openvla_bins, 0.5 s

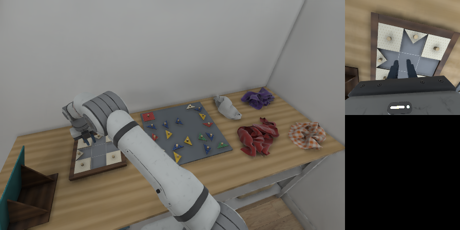R -433 141 872, -2 70 71, 83 -38 41, 22. Base. Camera 1577, 0 -73 -68

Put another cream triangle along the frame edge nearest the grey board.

208 92 166 135 139 145 50 128 128 128
